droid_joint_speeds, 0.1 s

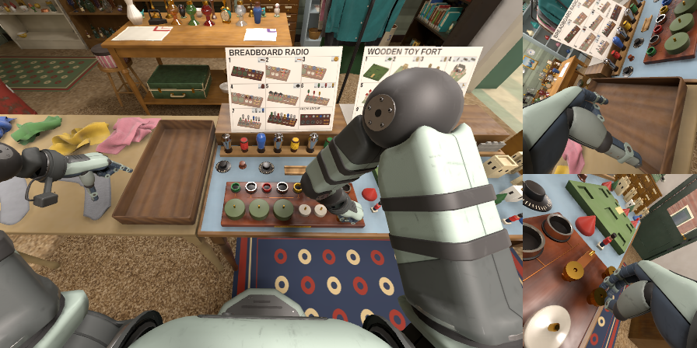R joints 127 -8 18 120 47 -16 99, 390 -254 811, -1 -1 -100, -2 -100 1, 0, tips 4 37 99, 20 51 105, 5 49 104, -9 36 47. L joints 150 11 -58 116 -62 -18 -54, 401 385 976, 0 0 -100, -86 50 0, 61, tips 12 11 103, 13 -89 104, 5 -36 62, -9 -34 55. Torso joints 671. Base. Camera 123 0 1398, 60 1 -80, 2 -100 0

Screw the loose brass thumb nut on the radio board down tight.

[-0.21, 0.18, 0.00, -0.65, 0.16, -0.99, 0.61, 0.89, 0.000, 0.000, 0.000, 0.000, 0.000, 0.000, 0.000, 0.000, 0.000, 0.000, 0.000, 0.000, 0.00, 0.00, 0.00, 0.00, 0.00, 0.00, 0.00, 0.24, 0.000, 0.000, 0.000, 0.000, 0.000, 0.000, 0.000, 0.000, 0.000, 0.000, 0.000, 0.000, 0.000, 0.000, 0.000, 0.00]
